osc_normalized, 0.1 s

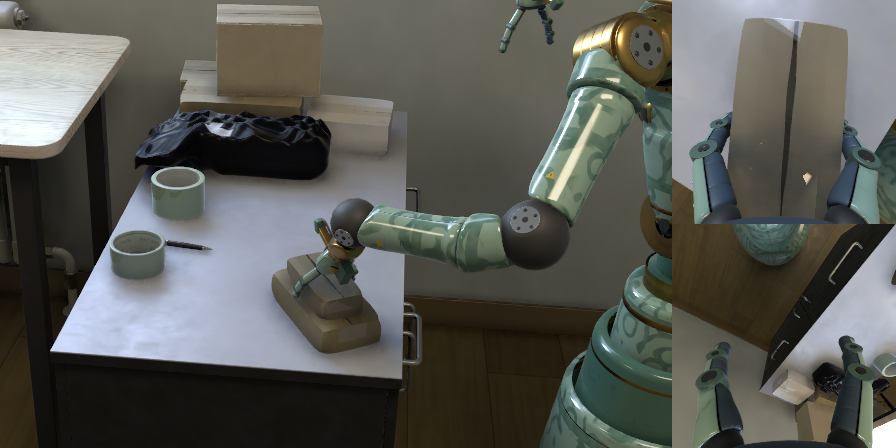R 353 54 968, 0 0 -100, 0 100 0, 83, tips 0 -50 96, 0 49 97. L 268 474 677, 50 -4 -87, -8 -100 0, 75, tips 0 45 96, 0 -41 97. Camera -876 1205 1502, 74 -48 -47, -53 -85 5

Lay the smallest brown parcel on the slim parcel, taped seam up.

[0.000, 0.000, 0.000, 0.000, 0.000, 0.000, -1.00, 0.000, 0.000, 0.000, 0.000, 0.000, 0.000, 0.000, 0.000, 0.000, 0.000, 0.000, 0.000, -0.90, 0.000, 0.000, 0.000, 0.000, 0.000, 0.000]
